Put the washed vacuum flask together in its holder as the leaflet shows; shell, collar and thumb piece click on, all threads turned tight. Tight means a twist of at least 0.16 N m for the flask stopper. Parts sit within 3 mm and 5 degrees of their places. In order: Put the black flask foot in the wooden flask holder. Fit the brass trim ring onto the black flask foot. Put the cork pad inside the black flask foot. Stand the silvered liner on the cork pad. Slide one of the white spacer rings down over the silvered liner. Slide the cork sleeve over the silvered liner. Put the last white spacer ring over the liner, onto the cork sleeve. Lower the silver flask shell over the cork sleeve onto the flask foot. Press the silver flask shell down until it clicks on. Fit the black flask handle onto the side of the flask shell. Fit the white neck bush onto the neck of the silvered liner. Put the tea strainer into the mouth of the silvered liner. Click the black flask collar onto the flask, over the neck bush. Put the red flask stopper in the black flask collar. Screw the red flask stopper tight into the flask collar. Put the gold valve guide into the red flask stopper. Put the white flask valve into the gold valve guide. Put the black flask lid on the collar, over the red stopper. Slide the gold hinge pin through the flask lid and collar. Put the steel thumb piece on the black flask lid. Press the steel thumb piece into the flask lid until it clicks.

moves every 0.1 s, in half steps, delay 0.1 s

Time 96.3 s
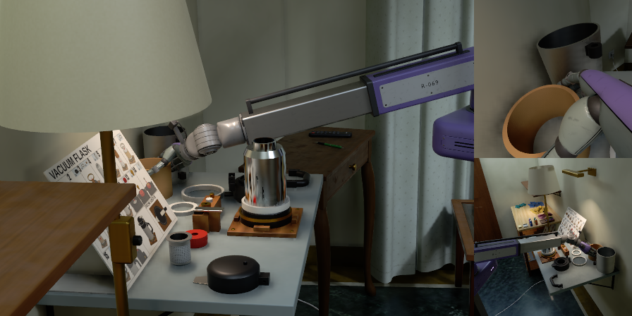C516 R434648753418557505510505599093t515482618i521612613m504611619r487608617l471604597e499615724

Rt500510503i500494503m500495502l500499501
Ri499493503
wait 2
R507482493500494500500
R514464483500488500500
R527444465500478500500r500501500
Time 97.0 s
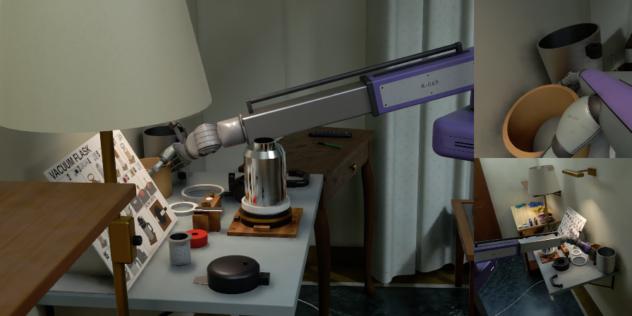C516 R434648753418558504508505600093t516483619i521612614m504611620r487608617l472603598e500615724

R538434451499468502500
R545428444499462502500
R544426443500460500500t499508502r500499501
R544426443500460500500
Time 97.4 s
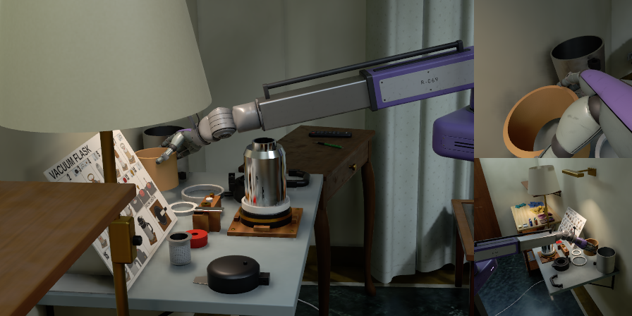C516 R441636743419557488488505599093t516484619i521612614m504611620r487609617l472603598e512604723

R547428442500460500500i500493503r500497501
R551428442500462500500r500496501
R555428443499462502500
R562430444499460502500r500499500
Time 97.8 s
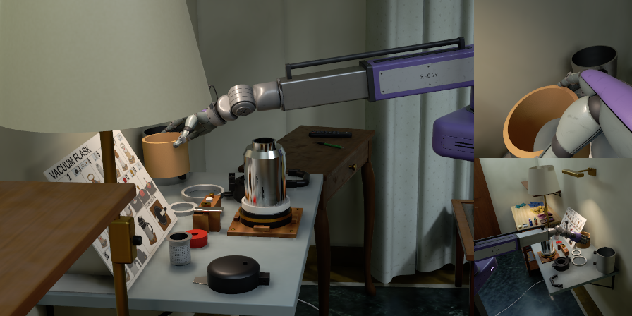C516 R450621730426558467462505592093t515484619i521612614m504611620r487608618l472603598e525591724

R568430446500460500500
R572432446500462500500
R576434449500464500500
R581438452497466501500
